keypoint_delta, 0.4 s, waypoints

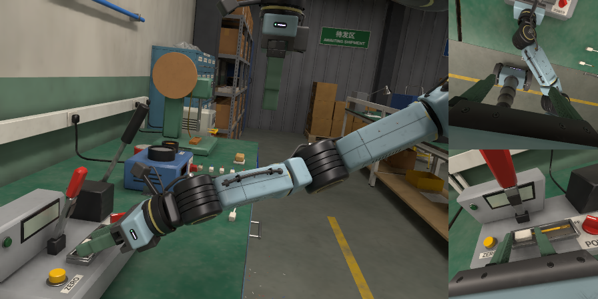R -201 319 598, -86 50 8, 10 1 99, 46. L 77 36 591, 0 100 0, 11 0 99, 110. Camera 408, 2 21 98, 99 -10 0

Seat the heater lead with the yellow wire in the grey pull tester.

R553477505500502499500502499 L500500500
